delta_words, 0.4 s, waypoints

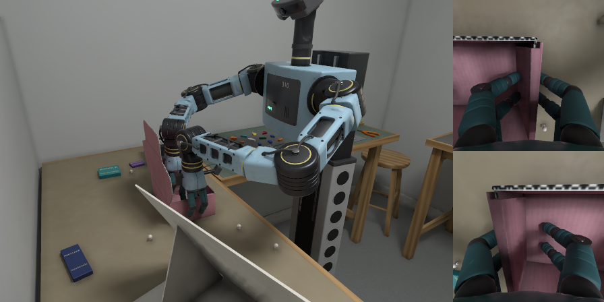R -181 499 922, -7 99 14, 45 15 -88, 41, tips 19 -28 131, 19 29 131, -19 29 131, -19 -28 131. L -93 486 750, -1 100 0, 45 1 -89, 20, tips 18 16 129, 19 -19 130, -19 -19 130, -19 16 129. Base. Camera 521, 0 37 93, 100 -1 0

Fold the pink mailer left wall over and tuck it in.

R near 2 tipaway 0 open 13i500512503m500508502r500500500 L down 1 near 2 tipaway 0 close 16t500493497i500518493m500518493r500484494 B500500500
